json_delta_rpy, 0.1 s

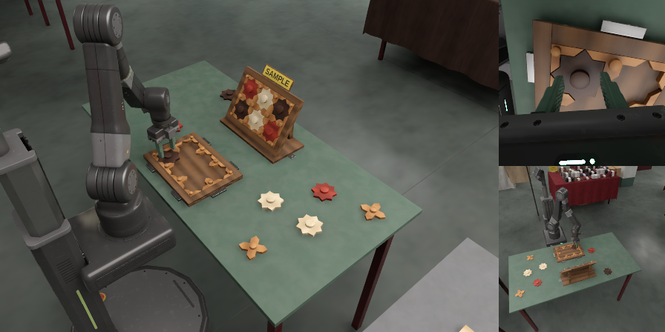R 328 190 45, 0 0 -100, 97 26 0, 49. Base. Camera -176 -945 1061, 46 58 -67, 79 -62 0

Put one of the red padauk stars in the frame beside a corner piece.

{"arm": {"position": {"x": 11.2, "y": 16.7, "z": 6.1}, "rotation": {"roll": 0.0, "pitch": -0.1, "yaw": -2.4}, "grip": 0.49}}
